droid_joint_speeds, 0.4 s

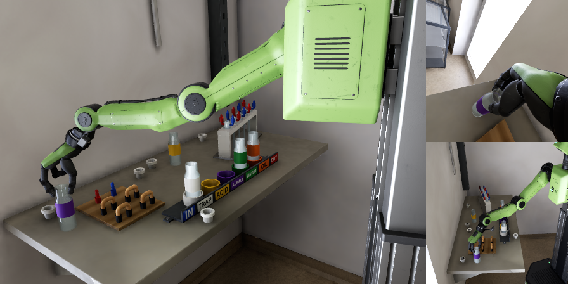R joints 54 -13 33 -52 -12, 728 11 899, 1 0 -100, 94 35 1, 28, tips 15 24 124, 24 67 125, 6 68 125, -10 40 60. Torso joints 756. Base. Camera 29 759 1344, 31 -89 -33, -95 -31 -4

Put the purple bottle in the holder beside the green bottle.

[-0.02, -0.01, 0.15, -0.12, 0.00, 0.86, 0.000, 0.000, 0.000, 0.000, 0.000, 0.000, 0.000, 0.000, 0.000, 0.000, 0.003, -0.007, 0.000, 0.000, 0.000, 0.000]
